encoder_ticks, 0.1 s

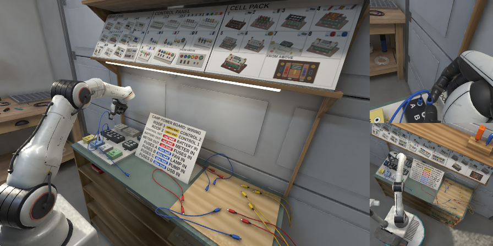R joints -25 38 70 -115 -57 155, 654 476 185, -28 35 -89, 68 73 7, 0, tips 23 51 155, 26 79 158, 9 64 89, -14 61 79, -31 60 72. Torso joints 489. Base. Camera 11 -547 662, 78 48 -40, 55 -83 6
1764,2481,2849,742,1398,3807,0,23,51,155,26,79,158,9,64,89,-14,61,79,-31,60,72,489,0,0,2048

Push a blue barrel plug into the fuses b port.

1764,2559,2791,742,1457,3829,0,26,67,148,29,62,148,9,64,89,-14,62,78,-31,60,72,489,0,0,2048
